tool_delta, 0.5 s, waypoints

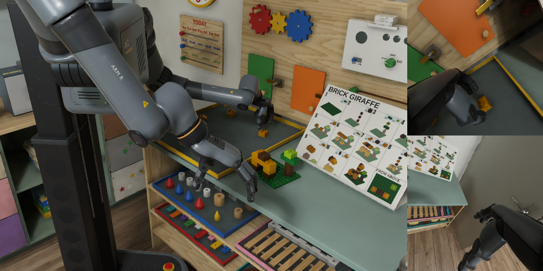R 36 478 672, 0 100 0, 99 0 -12, 96, tips 17 -13 122, 29 106 123, 6 107 125, -18 107 121. L 247 698 1433, 0 100 0, -64 0 -77, 50, tips 17 -13 123, 27 -80 125, 6 -80 124, -13 -40 67. Base. Camera 1464, -1 47 89, 100 1 0

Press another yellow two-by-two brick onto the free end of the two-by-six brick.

R500500500t500500500 L497494513501500498501t500500500i500500500m500499500r500500499 B500500500
